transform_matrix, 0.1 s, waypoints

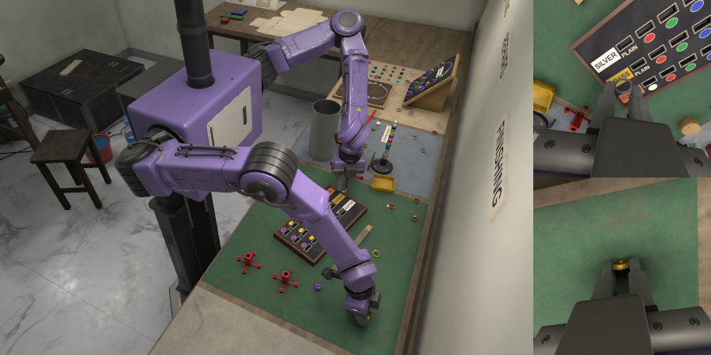R 591 -135 17, 27 1 -96, 4 -100 0, 20. L 400 200 112, 0 0 -100, -87 -50 0, 20. Base. Camera 563 -606 930, -34 62 -70, 88 47 -1
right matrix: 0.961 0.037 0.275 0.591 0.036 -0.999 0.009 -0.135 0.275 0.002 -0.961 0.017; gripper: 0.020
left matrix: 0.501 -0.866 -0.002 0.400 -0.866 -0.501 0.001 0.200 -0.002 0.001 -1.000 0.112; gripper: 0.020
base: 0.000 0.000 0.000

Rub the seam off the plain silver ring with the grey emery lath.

right matrix: 0.960 0.037 0.279 0.591 0.037 -0.999 0.008 -0.135 0.279 0.003 -0.960 0.019; gripper: 0.038
left matrix: 0.506 -0.861 0.046 0.403 -0.858 -0.508 -0.070 0.179 0.084 -0.004 -0.996 0.113; gripper: 0.000
base: 0.000 0.000 -0.001
